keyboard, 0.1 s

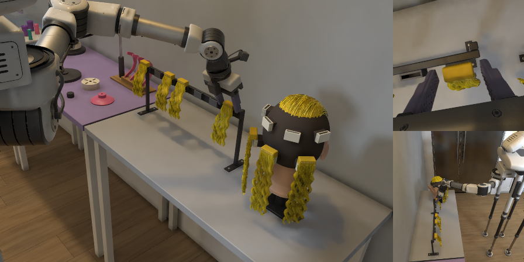R 128 509 1049, 31 91 29, 68 0 -73, 59. Base. Camera 739, 3 50 86, 100 -6 0

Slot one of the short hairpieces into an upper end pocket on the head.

-
